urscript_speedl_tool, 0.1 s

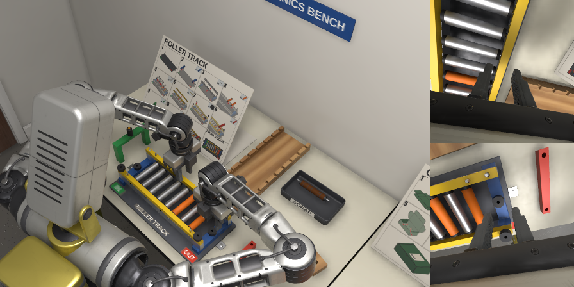R -4 1098 673, 0 100 0, 69 0 -73, 32. L -95 1104 848, 1 100 0, 67 -1 74, 32. Base. Camera 1208, 0 75 66, 100 0 0

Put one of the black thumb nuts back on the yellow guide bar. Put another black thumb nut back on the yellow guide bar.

speedl(in_tool([0.004, -0.005, 0.082, -0.01, 0.00, -0.11]), a=5) # right
rq_move(182) # right
speedl(in_tool([0.110, -0.021, -0.021, -0.02, -0.01, -1.49]), a=5) # left
rq_move(180) # left
set_base([0.000, 0.000, 0.00])
